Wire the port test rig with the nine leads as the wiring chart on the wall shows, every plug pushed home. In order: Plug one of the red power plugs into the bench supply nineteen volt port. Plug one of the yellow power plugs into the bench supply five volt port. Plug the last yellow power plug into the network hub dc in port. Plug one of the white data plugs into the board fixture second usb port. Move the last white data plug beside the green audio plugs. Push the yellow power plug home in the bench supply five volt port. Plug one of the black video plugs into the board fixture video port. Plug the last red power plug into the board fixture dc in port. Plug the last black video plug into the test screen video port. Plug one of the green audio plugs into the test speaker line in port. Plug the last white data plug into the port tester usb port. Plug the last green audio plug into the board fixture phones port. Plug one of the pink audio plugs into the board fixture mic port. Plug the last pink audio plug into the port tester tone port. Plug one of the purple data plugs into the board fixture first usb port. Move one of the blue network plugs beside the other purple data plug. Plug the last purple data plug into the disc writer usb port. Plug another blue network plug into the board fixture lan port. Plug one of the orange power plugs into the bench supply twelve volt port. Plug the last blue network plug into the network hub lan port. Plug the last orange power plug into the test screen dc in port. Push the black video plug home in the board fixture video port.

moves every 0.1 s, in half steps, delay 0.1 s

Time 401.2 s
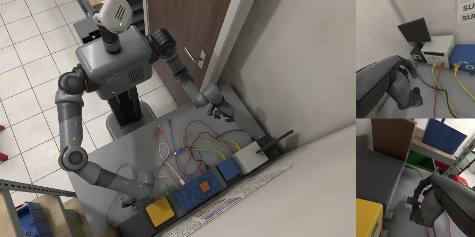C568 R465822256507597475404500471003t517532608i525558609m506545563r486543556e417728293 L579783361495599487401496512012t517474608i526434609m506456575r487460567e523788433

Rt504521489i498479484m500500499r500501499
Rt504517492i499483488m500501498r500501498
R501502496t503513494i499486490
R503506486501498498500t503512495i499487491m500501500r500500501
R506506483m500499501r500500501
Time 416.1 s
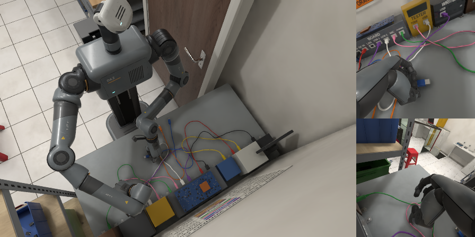C568 R454801264491597476417506555010t517528607i526565609m506544575r487540566e408723292 L484833321473596493441489580000t519462603i525443605m506456573r487460565e523788424

L501524503t499511504i501491504
Lt498509505i500498501e506498502
L501520503502500501500t498509506
Lt498509506i500501499
Lt499502503i500501500
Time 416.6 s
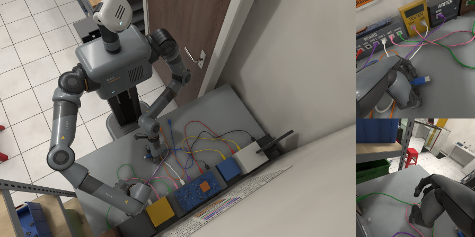C568 R453802264491597476417506555010t517528607i526565609m506544575r487540566e408723292 L484835321471595492444490582014t517476607i526434608m506456575r487460567e526787426

Lt501500500
L497502501t501494499i500504499m500500498r500500498
L498496499t501488496i499509496m500500497r500500497
L498492499500502500500t501486495i499511495r500500497
L501494498500504500500t500501501i501495502m500500502r500500501
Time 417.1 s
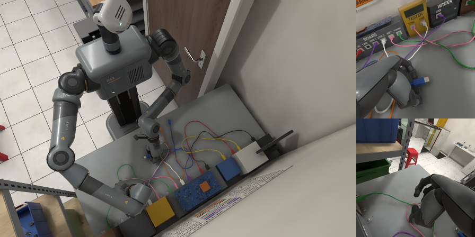C568 R453802264491597476417506555010t517528607i526565609m506544575r487540566e408723292 L484835321471595492444490582005t517469606i525441606m506456573r487460565e526787426

L501500498500504500500t500506502i501492503
Lt500507503i501491504m500500502
Lt500503501i500497501r500500501
hold
Li500501499
Lt500497500i500503500
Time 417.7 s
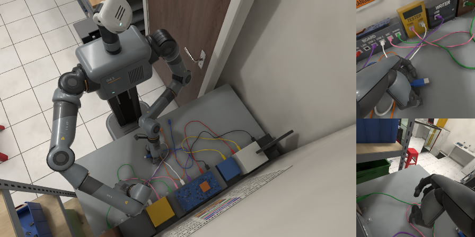C568 R453802264491597476417506555010t517528607i526565609m506544575r487540566e408723292 L484834320471595493446490584013t517474608i526433609m506456575r487460566e526786425

L499502502498500499500t500495498i499505498m500500499r500500499
Lt500498500i500502500m500501500r500500501
Lt501495498i500505498m500500499r500500499
Lt501489496i499510495m500500497r500500497
Lt500501500i500501500m500499500r500501500
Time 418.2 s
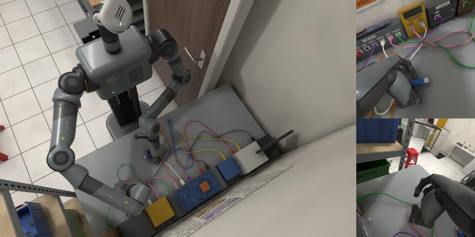C568 R453802264491597476417506555010t517528607i526565609m506544575r487540566e408723292 L484835321471595492446491584005t518469607i525438608m506456574r487460566e526787426

Lt499504502i500496502m500500501r500500501
Lt499506502i500495502r500500502
Lt500502501i500499501m500500501
Lt500496500i499504500
hold
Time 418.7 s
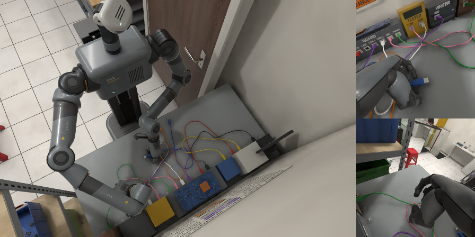C568 R453802264491597476417506555010t517528607i526565609m506544575r487540566e408723292 L484835321471595492446491584009t517472608i525436609m506456575r487460566e526787426

Lt500495500i499505500
Lt500499500i500502500
Lt501495497i499507496m500500499r500500499
Lt503484491i499516490m500500497r500500497
Lt505475484i498523482
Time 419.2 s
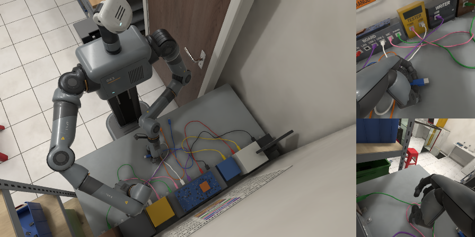C568 R453802264491597476417506555010t517528607i526565609m506544575r487540566e408723292 L484835321471595492446491584002t517467607i525441609m506456574r487460566e526787426

Lt505475484m500500497r500500497
Lt505473484i498525482m500500497r500500497
Li498525481m500500497
Lm500500497r500500497
Lt505474483i498525480m500500497r500500497
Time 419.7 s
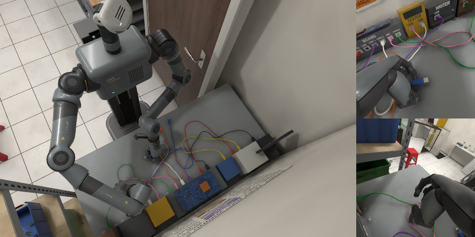C568 R453802264491597476417506555010t517528607i526565609m506544575r487540566e408723292 L484835321471595492446491584001t517466607i525441609m506456570r487460562e526787426

L500500500500498500500
L504490501496494499500m500500497r500499498
L511474504493490497500
L521460506491482495500
L529456507491472495500m500499498r500499499
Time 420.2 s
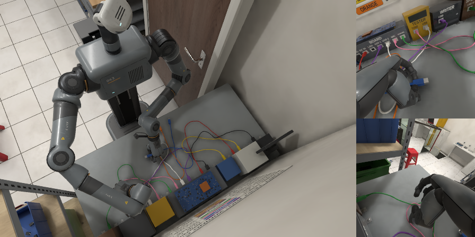C568 R453802264491597477417506555010t517528607i526565609m506544575r487540566e408723292 L485832321473595488443494582001t516466607i525441609m506456565r487459558e526787427

L540458502495460496500e481508505
L555464497497450497500e472510494
L562472494499444497500e466510487
L565476493500442500500e464510477
L563478492500442500500e465510469
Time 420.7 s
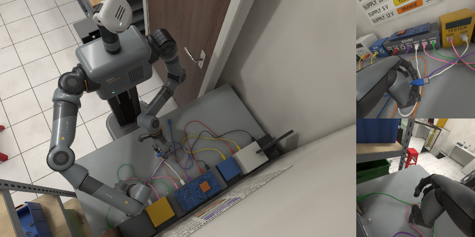C568 R453802264491597476417506555010t517528607i526565609m506544575r487540566e408723292 L500821320485596474412499548002t516466608i525441609m506455564r487458557e519789428

L563478492500442500500e466508461
L564482490500440500500e467504453
L564488484500440500500
L563498475502442501500
L562510468501442503500
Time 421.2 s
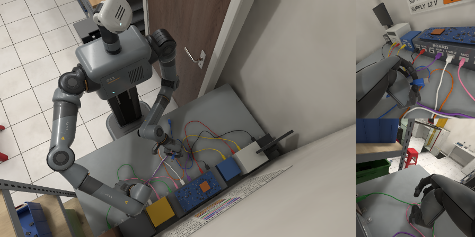C568 R453802264491597476417506555010t517528607i526565609m506544575r487540566e408723292 L518816317500596470400498494002t516466608i525441609m506455563r487458557e510791417

L562518462500442504500
L560524461500444504500e506472417
L555524463500448504500e530464422
L552520466499454504500e534460428
L544516470499460504500e528462440
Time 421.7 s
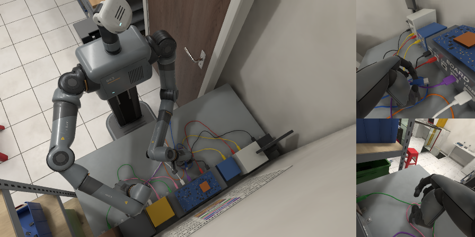C568 R453802264491597476417506555010t517528607i526565609m506544575r487540566e408723292 L535823307511596475417495445002t516466608i525441609m506455563r487458557e509784396

L535512475499468504500e521466450
L521506485499480504500e512478468
Le504492491
hold
L499500502498500499500
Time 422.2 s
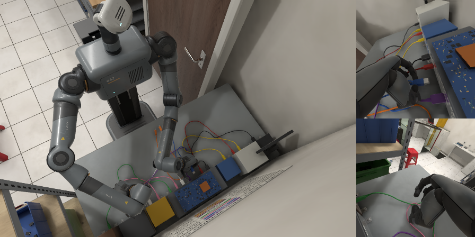C568 R453802264491597476417506555010t517528607i526565609m506544575r487540566e408723292 L541825303513596477430493429002t516466608i525441609m506455563r487458557e513777384

hold
hold
L505502493
L509502487
L510502485
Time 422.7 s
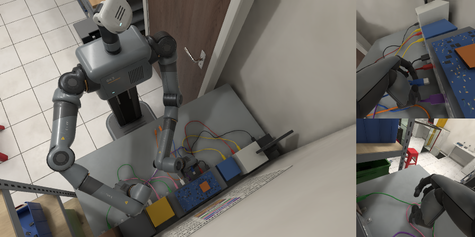C568 R453802264491597476417506555010t517528607i526565609m506544575r487540566e408723292 L541825302514596476430492429002t516466608i525441609m506455563r487458557e513777384

L509502488499498502500
L506500490
L506498490t506472482i498527479r500499499e510490491
L505500491e516488493
L505500491e512488492
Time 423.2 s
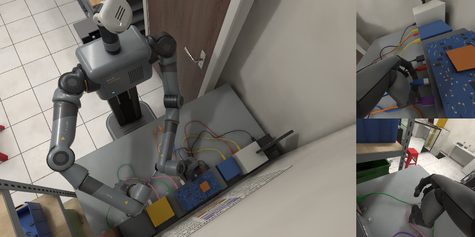C568 R453802264491597476417506555010t517528607i526565609m506544575r487540566e408723292 L544826298514596476431492428001t516466608i525441610m506455563r486457557e514774381

L505500491e505490491
L506498490
hold
hold
hold
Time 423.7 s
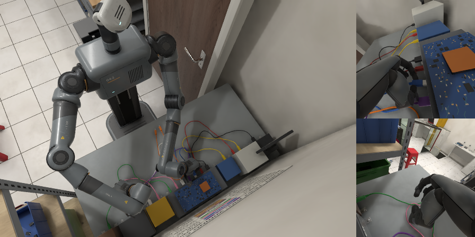C568 R453801264491597476417506555010t517528607i526565609m506544575r487540566e408723292 L545826297514596476431492428000t512465607i525441610m506455563r486457556e516771378

L499500502
L494500510
L491502518
L490500520
hold
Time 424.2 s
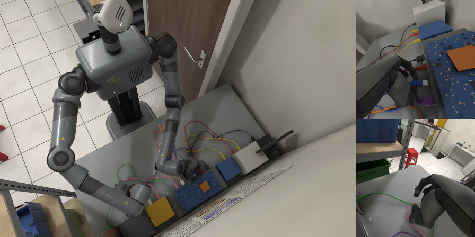C568 R453802264491597477417506555010t517528607i526565609m506544575r487540566e408723292 L543826299513596476431492428000t512465607i525441610m506455563r486457556e516774381

hold
L500500500
hold
L498500499500498500500
L500500500496492500500
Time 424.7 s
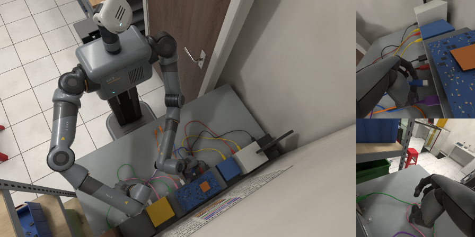C568 R453802264491597477417506555010t517528607i526565609m506544575r487540566e408723292 L543826300513596476431492428000t512465607i525441610m506455563r486457556e516775382

L503500497492486499500
L505500493490484498500
L504500491492484499500
L505500491
L505498493498498499500
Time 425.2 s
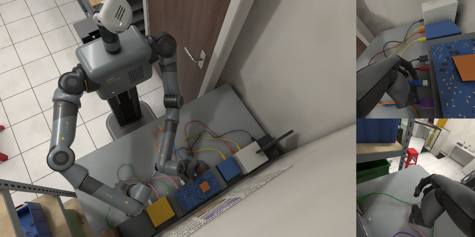C568 R453802264491597476417506555010t517528607i526565609m506544575r487540566e408723292 L544826299518594472441487421000t512465607i525441610m506455563r486457556e514774380

L504498495
L502500494e509492493
L503500493e509492493
L505500493t511473482i498527477e505494493
hold
